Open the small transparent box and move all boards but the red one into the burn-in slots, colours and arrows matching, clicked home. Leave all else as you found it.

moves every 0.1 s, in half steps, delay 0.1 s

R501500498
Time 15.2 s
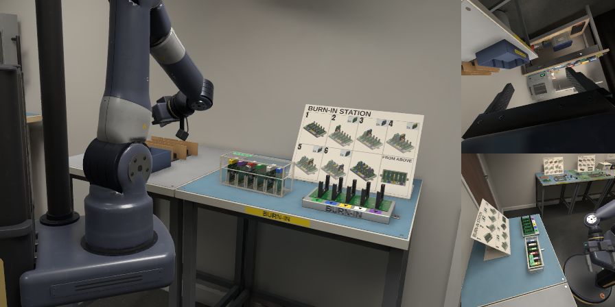C513 R438556554428547551442500418110e451470470

B504498502
B515495509
B529490517
B542486525
B550482530
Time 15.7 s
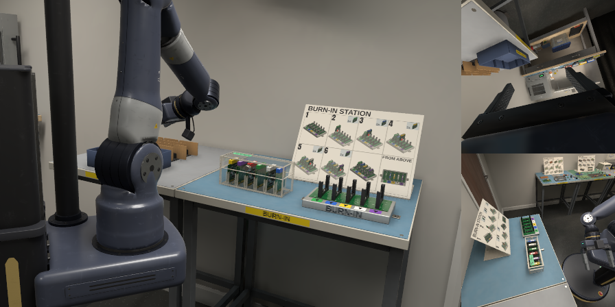C513 R443556555426548548445500416110e457470471

B554481532
B554482532
B549484529
R498498499 B540486524
B528490517
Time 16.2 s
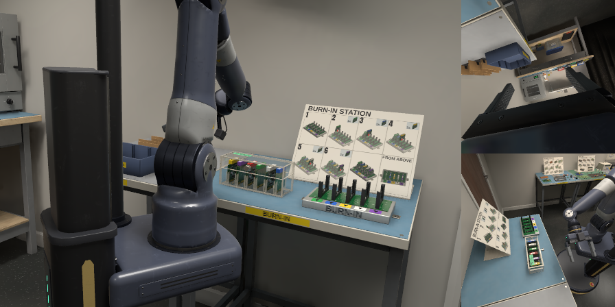C513 R462556559421547539455500411110e484470477

B514495508
hold
hold
hold
hold
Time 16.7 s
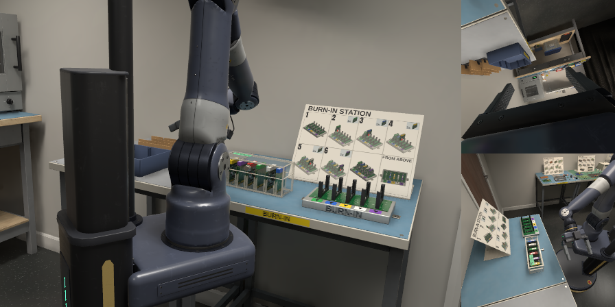C513 R464556559420547538457500410110e491470479

R501498498
hold
R501498498e495512488
Re493522481
Re492528477
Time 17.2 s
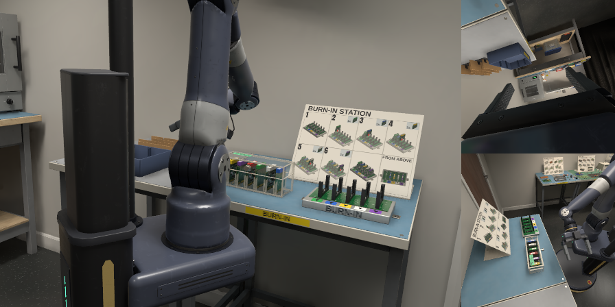C513 R464556559420547538457500410110e491471478

Re490530476
Re491534475
Re491536475
Re491538475
Re490540476
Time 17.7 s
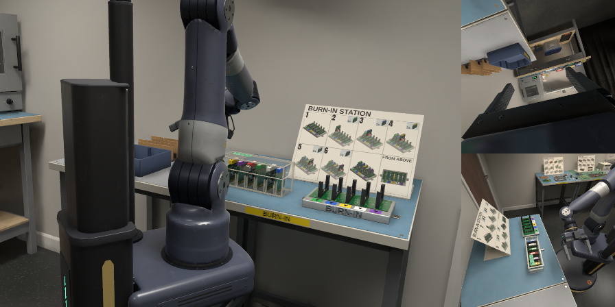C513 R464556559420547538457500410110e488479471

Re491540479
Re493536481
R501500498e494530486
Re496524491
R502502499
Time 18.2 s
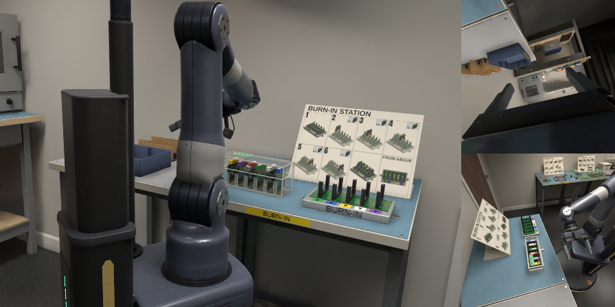C513 R464555559420547538457500410110e486489466

Re499510496
R500500500
hold
hold
hold
R519508497505490481492
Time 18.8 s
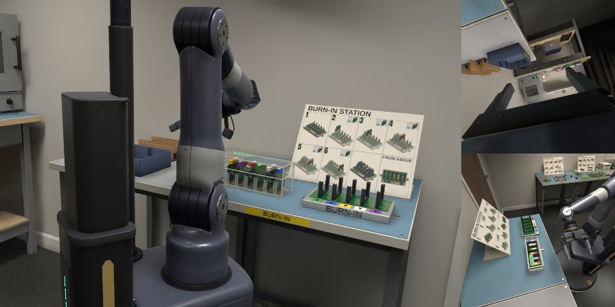C513 R464556559420547538457500410110e486491465

R537518496511478461481
R549524495514472450500
R555526495516468444480
R559526496516466442500
R561524498517466440486
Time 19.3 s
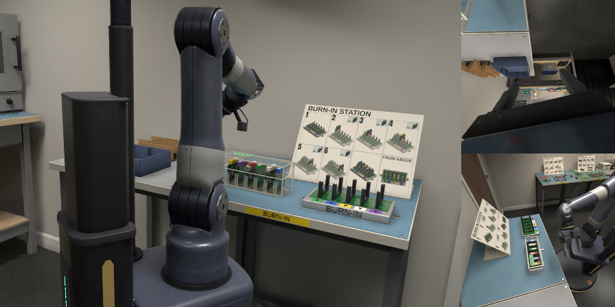C513 R474560559434569530479521405082e486491466

R563524499517468440500
R563522499517466440487
R563522499517466440500
R562520501517466440487
R562520503517468440500
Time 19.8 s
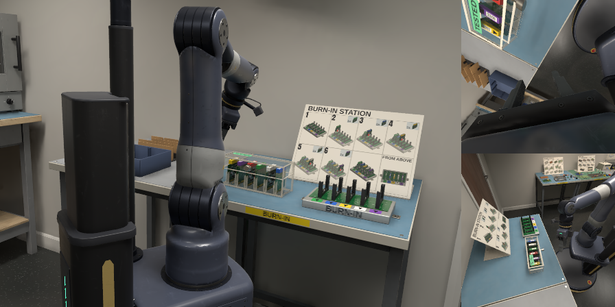C513 R490567559470591528526537411058e486491464

R559520504517466438489
R554520509519466441500
R550522516519466441500
R546524521517468440500
R539524523516468442500
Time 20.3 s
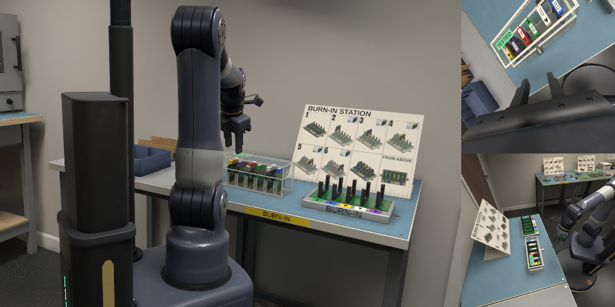C513 R505573562510590542570524432038e485492459

R527522522515472452500
R517518519512478464500
R509510511508490479500
R503504503
R501502498500500500500
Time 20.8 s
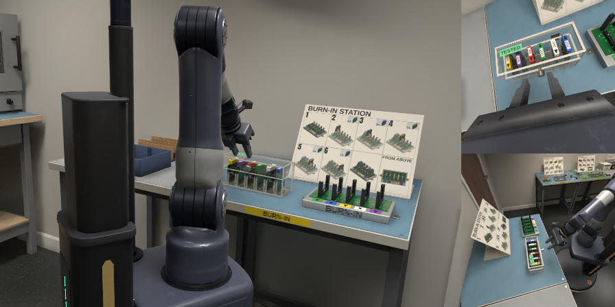C513 R512578568532576557587500451038e486492461

hold
hold
hold
hold
R507520504500500500497
R513540512500500500496
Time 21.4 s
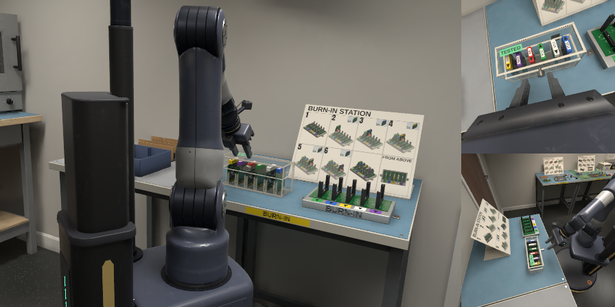C513 R512578568532576557587500451038e486492461

R516546517
R515542519500502500497
R515536519
R514528518
R507514510
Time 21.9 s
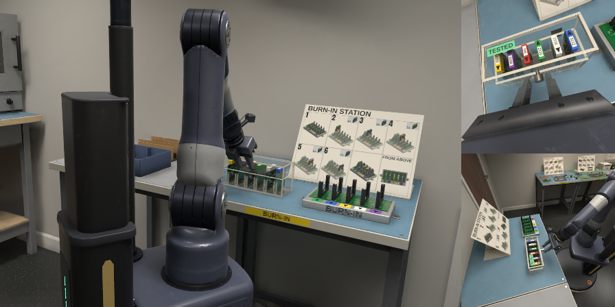C513 R516589573532576557587500451031e488492474

R501504502
hold
R501500498500498500497
R501500498500500500496
hold
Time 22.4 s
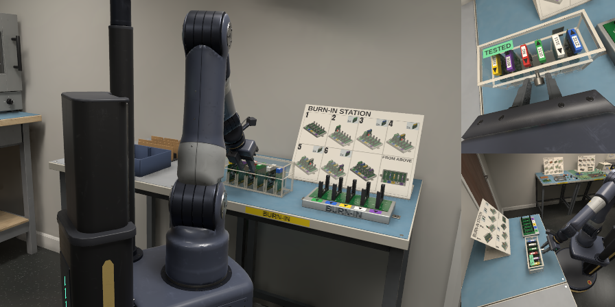C513 R516591574532576557587500451031e488492477

R501498498500500500497
hold
R502498499500500500497
hold
R500500500500500500497
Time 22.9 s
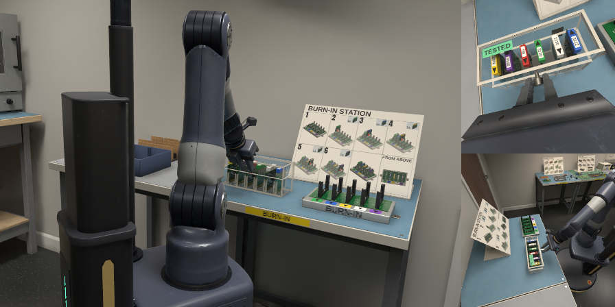C513 R517591574532576557587500451021e488492477

hold
hold
hold
hold
R503482503499500502500
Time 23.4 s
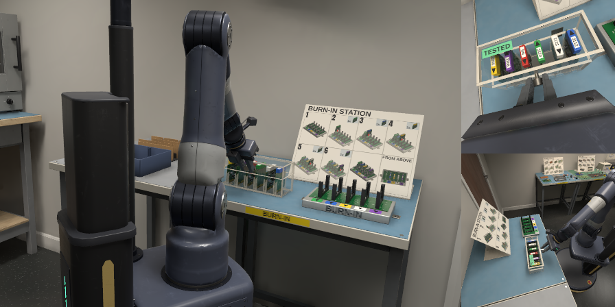C513 R517591574533576557587500451020e488492477

R508462508497500503500
R512446516495498505500
R516442523493498504500
R520444531493500504500
R523448536495500503500
